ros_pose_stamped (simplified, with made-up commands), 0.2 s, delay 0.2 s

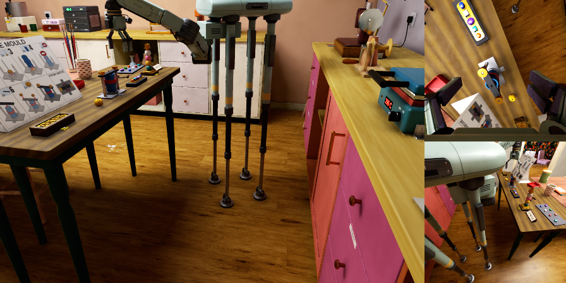R 676 216 1068, 0 0 -100, -57 82 0, 120. Base. Camera 648 1724 1285, -24 -87 -43, -96 27 -1
pose: {position: {x: 0.6758, y: 0.2163, z: 1.0682}, orientation: {x: -0.297, y: 0.955, z: 0.001, w: 0.001}}
gripper: {position: 0.1199}
base: {forward: 0.0000, left: 0.0000, turn_left: 0.000}

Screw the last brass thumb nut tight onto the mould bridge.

pose: {position: {x: 0.6743, y: 0.2149, z: 1.0691}, orientation: {x: -0.297, y: 0.955, z: -0.001, w: -0.001}}
gripper: {position: 0.1200}
base: {forward: -0.0001, left: 0.0001, turn_left: 0.000}
